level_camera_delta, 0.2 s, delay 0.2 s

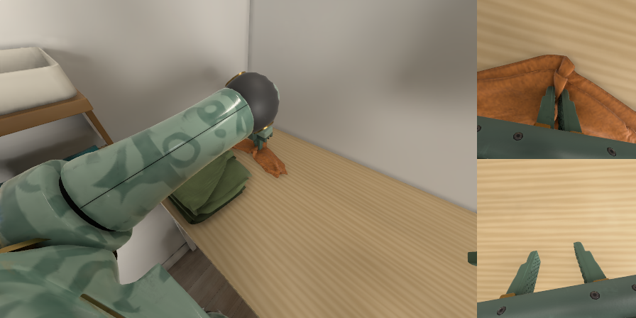R 442 315 66, 17 95 25, 83 0 -55, 51. L 87 431 544, 14 98 15, 73 0 -69, 7. Base. Head 34 43. Camera 1249, 0 68 73, 100 0 0

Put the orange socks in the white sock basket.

R500500501 L500483500499500500498 B500500500 E500500
